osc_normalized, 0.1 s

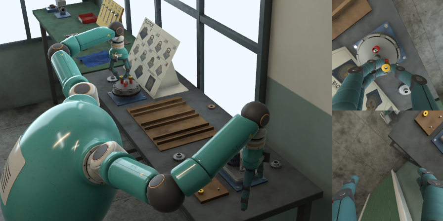R 430 -475 225, 0 1 -100, 65 76 1, 126, tips 0 -75 146, 12 74 147, -12 74 147. L 337 648 106, 0 0 -100, -87 49 0, 11, tips 0 13 146, 12 -15 147, -12 -15 147. Base. Camera -112 -1413 1070, 27 83 -49, 94 -33 -4

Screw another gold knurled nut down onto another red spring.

[0.000, 0.000, 0.000, 0.000, 0.000, 0.000, -1.00, 0.000, 0.000, 0.000, 0.000, 0.000, 0.000, 0.000, 0.000, 0.000, 0.000, 0.003, 0.000, 0.000, -0.001, -0.328, 1.00, 0.000, -0.028, -0.014, 0.000, 0.025, -0.007, 0.000, 0.026, -0.007, 0.000, 0.000, 0.000]
